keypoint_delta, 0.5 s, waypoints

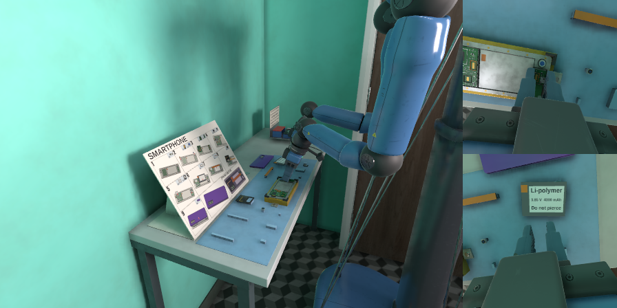R 262 463 1163, -28 95 14, 44 0 90, 21. L 201 486 965, -28 95 15, 44 -1 90, 17. Base. Camera 1309, -2 36 93, 100 5 0

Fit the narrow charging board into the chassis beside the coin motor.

R501500499498500502498500502 L499502499505499510496500492 B500500500
